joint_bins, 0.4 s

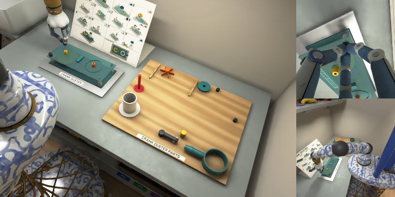R joints -62 59 -54 101 59 54 36, 493 196 82, 0 -1 -100, 60 -80 0, 1, tips 0 -6 147, 8 5 147, -8 5 147. Torso joints 593. Base. Camera -101 -532 785, 56 24 -79, 48 -87 7

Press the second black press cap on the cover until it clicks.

126 124 125 129 125 130 130 103 128 126 130 130 129 131 127 129 132 128 128 128 128
